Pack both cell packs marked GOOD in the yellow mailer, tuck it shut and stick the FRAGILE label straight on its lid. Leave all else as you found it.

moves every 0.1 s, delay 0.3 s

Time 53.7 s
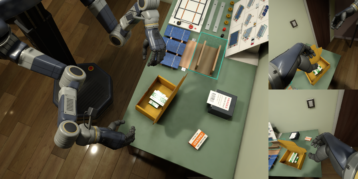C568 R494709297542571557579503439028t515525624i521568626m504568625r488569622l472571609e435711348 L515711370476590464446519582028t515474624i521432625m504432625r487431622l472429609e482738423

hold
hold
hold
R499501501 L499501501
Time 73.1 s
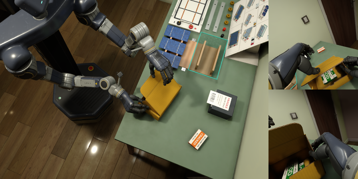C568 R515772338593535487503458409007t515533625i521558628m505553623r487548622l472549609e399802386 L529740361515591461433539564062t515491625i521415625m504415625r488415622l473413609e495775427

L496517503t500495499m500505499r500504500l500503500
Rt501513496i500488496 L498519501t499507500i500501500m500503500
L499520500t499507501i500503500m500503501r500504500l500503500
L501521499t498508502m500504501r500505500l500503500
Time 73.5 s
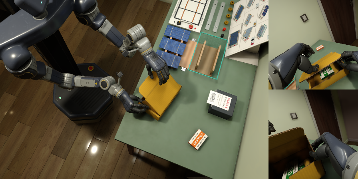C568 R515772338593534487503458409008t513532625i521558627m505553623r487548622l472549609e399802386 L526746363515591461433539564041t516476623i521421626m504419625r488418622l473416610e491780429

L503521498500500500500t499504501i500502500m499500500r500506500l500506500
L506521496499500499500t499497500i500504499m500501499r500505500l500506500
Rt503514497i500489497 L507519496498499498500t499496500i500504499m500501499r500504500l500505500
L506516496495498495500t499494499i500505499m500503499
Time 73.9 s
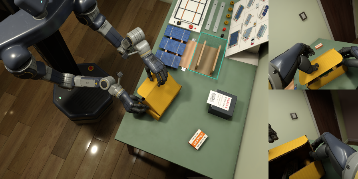C568 R515772338593534487503458409009t513532625i521558627m505553623r487548622l472549609e399802386 L526753363515591461434539564038t516476623i521423626m504422626r488424622l473420610e488786432

L505512497492498492500t499495500i500504500m500503500r499502500l500502500
L504507499492498492500t499500500i500501500m500501500
Rt500512497i499486496m499496499 L502505499493499494500r500501500
L502504499
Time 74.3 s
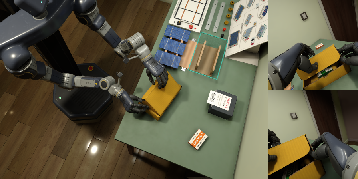C568 R515772338593534487503458409008t516534625i522559628m505553624r487548622l472549609e399802386 L529758361522586455435548559030t517471623i520429624m504424624r488428622l473425610e481793436

Li500499500
hold
hold
R500506500500500502500t500506498i499493498m500498499 L502501498
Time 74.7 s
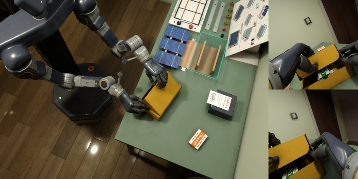C568 R515772338593534488503458409007t516534625i522559628m505553624r487548622l472549609e399802386 L529759361527582450438555556032t517473623i521428625m504424625r488428622l473426610e477796438

R499500500500500500500t499500500i500501500m500499500 L502500498502500501500
R499499500t500499500i500502501m500502500r500502500l500502500 L503499497503500503500
R498498500t500498500i500504501m500504501r500503500l500503500 L502497496504500504500
R498498500t500497499i500506500m500505500r500505500l500505500 L501497497503500504500t499498500i500501500m500501500r500501500l500501500
R498499500500500500500t499494499i499510499m500509500r500508500l499511500 L500498498
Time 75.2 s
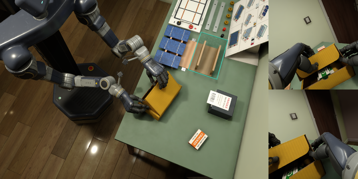C568 R515772338593534487503458409010t516531625i522560628m505552624r488548622l472550609e399802386 L530759361525584452436552557032t516473623i521428625m504424625r488428622l473426610e479795437

Rt499487500i499515497m500515501r500524501l499518501
R499500500t499491500i499512498m500515501r500521500l500519500 Lt500497500i500502500m500501500l500501500
R499499500t500495500i500505498r500514500 L499499500
Ri500498499r500504499l501507499 L499498499501500501500l500501500
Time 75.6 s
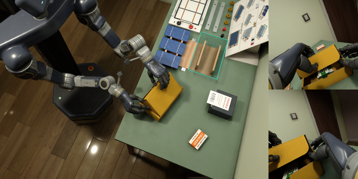C568 R515771338593534487503458409026t516525625i521570628m504563624r487559622l472561609e399802386 L531758360522586454434548558032t516474623i521428625m504425625r488428622l473427610e481792435

R499498499 L500497497503501504500t500496500i500503500l500501500
R499498499 L500497497504501504500m500501500
R499498499t500501500 L500498498502500501500l500501500
R498498500 Lt500495499m500502501l500502500
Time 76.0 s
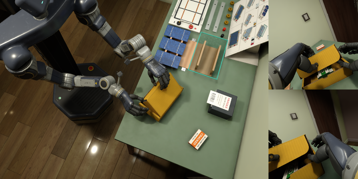C568 R515771338593534487503458409038t515520625i521574626m504573625r487573621l472575609e399802386 L531757360519588456433545560032t516474624i521428625m504426625r488428622l473428610e483790433

R497497501 Li500504499m500502500
R492498504 Lt500494499
R485499509 Ll500501500
R478499514 L498500500
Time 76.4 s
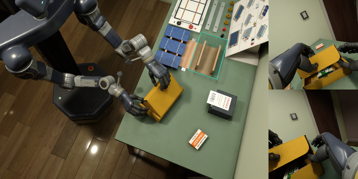C568 R514770338593534487503458409037t515521625i521573626m504573625r487573621l472575609e399802386 L531757359518589458433543561031t516473624i520428625m504427625r488428622l473430610e485789432

R474499517
R477499516
R484499511
R491500505 L499500500
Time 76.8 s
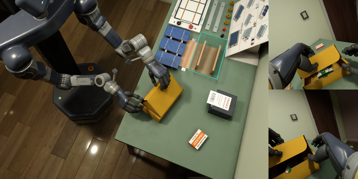C568 R506770343593534487503458409037t515521625i521573626m504573625r487573621l472575609e391805385 L531757359518589458433543561030t516473624i520428625m504427625r488428622l473431610e484789433

hold
hold
R499499500
hold
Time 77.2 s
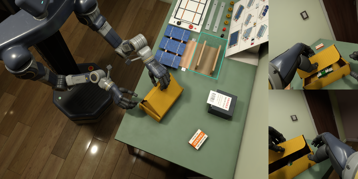C568 R501770346593534487503458409037t515521625i521573626m504573625r487573621l472575609e387806385 L531757359518589458433543561030t516473624i520428625m504427625r488428622l473431610e484789433

hold
Lm500501500
R500500501
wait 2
R498499499 Lt500494499
R495498498 L498501500498500498500
R492497496 L498502501497500496500
R487495492 L497504501495500493500
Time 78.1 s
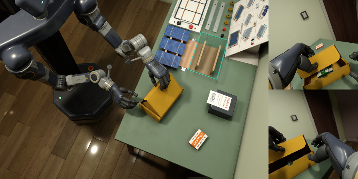C568 R502770347593534487503458409037t515521625i521573626m504573625r487573621l472575609e387806385 L531757359518589458433543561030t516473624i520428625m504427625r488428622l473431610e484789433

R483494488 L497506502492500491500i500504500
R481493486 L496508502491500490500
R482492484 L496509502492500489500
R484492483 L496510502492500489500t500495498i500505499m500502500r500502500l500502500
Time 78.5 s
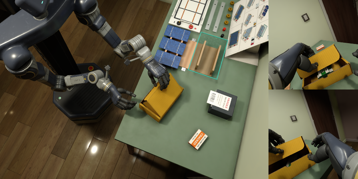C568 R497768344593534487503458409037t515521625i521573626m504573625r487573621l472575609e384807383 L530758360525584452436551558028t516471624i521429625m504427625r488428622l473431610e478795436

R485492484 L496509503493500491500
R488494488 L496507503495500493500
R493496493 L497505502496500496500
R496498496500500500500 L499502501498500498500
